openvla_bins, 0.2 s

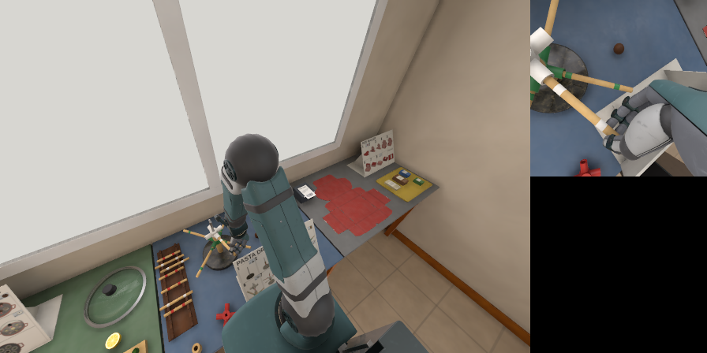R -136 330 771, -41 89 20, 57 8 82, 7, tips 15 35 124, 24 58 125, 6 57 125. Base. Camera 1001, 0 -74 -67

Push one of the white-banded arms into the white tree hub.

123 125 133 128 128 128 0 128 124 130 128 129 129 128 130 129 128 128 128
